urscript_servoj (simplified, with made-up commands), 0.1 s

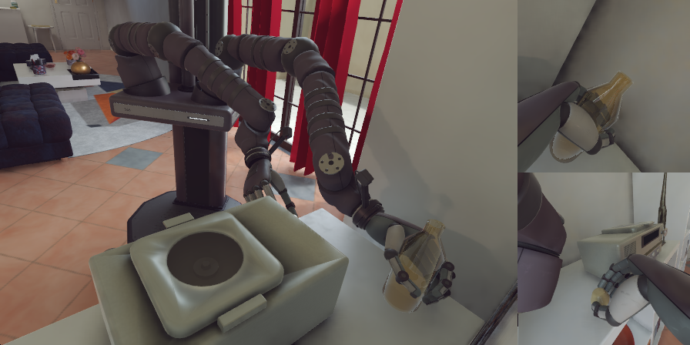R joints -45 92 17 44 61 -41 -23, 613 468 48, 37 68 -64, 93 -31 21, 27, tips 16 26 139, 20 67 140, 4 69 141, -12 62 136, -27 65 121. L joints 42 64 20 54 22 -33 27, 789 686 78, 95 10 -29, 10 -99 0, 17, tips 16 -27 138, 21 -58 139, 4 -59 139, -12 -58 136, -28 -75 121. Torso joints 497. Camera 1151 447 447, -87 -9 -48, -15 99 8
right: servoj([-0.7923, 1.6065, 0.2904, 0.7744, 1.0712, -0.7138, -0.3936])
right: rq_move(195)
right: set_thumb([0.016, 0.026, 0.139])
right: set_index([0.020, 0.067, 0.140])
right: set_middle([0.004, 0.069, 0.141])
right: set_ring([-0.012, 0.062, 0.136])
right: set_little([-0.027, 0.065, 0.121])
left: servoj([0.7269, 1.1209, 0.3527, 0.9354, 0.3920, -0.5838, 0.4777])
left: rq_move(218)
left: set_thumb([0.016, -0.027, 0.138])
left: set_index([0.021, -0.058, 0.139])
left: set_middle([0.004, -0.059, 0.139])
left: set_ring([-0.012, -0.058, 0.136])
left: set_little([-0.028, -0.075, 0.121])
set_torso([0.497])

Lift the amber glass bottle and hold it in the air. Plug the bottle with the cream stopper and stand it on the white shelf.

right: servoj([-0.7915, 1.6081, 0.2908, 0.7726, 1.0712, -0.7104, -0.3943])
right: rq_move(228)
right: set_thumb([0.018, 0.057, 0.128])
right: set_index([0.019, 0.046, 0.133])
right: set_middle([0.004, 0.056, 0.136])
left: servoj([0.7297, 1.1184, 0.3531, 0.9387, 0.3884, -0.5824, 0.4812])
left: rq_move(253)
left: set_thumb([0.016, -0.038, 0.136])
left: set_index([0.021, -0.053, 0.138])
left: set_middle([0.004, -0.058, 0.139])
left: set_ring([-0.012, -0.057, 0.136])
left: set_little([-0.028, -0.072, 0.120])
